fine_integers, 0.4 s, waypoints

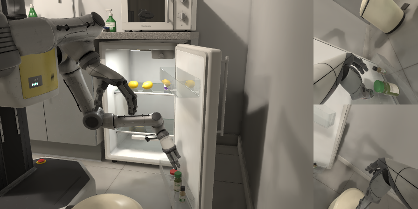R 478 -140 679, 0 0 -100, 100 0 0, 104, tips 9 -10 133, 25 112 135, 7 113 135, -11 113 131. L 600 351 245, 45 1 -89, -37 91 -17, 56, tips 13 -15 134, 25 -87 135, 7 -87 135, -11 -43 71. Camera 787 -886 909, -22 94 -26, 97 22 0
47847,-14048,67916,-22209,-22209,34,10370,876,-996,13308,2490,11224,13492,654,11268,13535,-1139,11307,13135,59953,35072,24519,-5679,26216,-1148,5565,1271,-1495,13424,2539,-8673,13536,657,-8685,13523,-1070,-4335,7140

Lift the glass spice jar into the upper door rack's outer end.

47864,-14067,67900,-22207,-22215,21,10370,877,-993,13308,2491,11222,13493,654,11266,13535,-1140,11305,13136,61440,35816,18287,-5547,26178,-1180,5523,1239,-1496,13421,2555,-8621,13544,648,-8659,13524,-995,-4333,7134
